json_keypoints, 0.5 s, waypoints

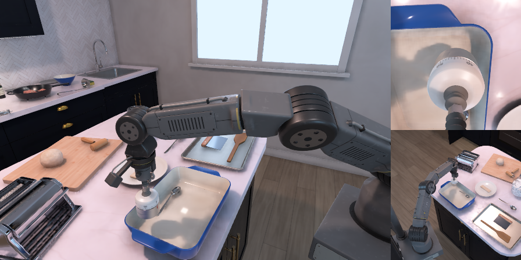R 534 424 130, 0 0 -100, 88 47 0, 0. Base. Camera 103 678 542, 63 -65 -43, -72 -69 -2
{"arm": {"points": [533.1, 424.1, 250.2, 524.7, 419.6, 130.1, 542.3, 429.1, 130.2]}, "base": [0.0, 0.0, 0.000]}

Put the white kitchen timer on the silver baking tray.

{"arm": {"points": [601.4, 251.4, 261.0, 592.9, 246.9, 141.0, 610.5, 256.4, 141.0]}, "base": [0.0, 0.2, 0.000]}
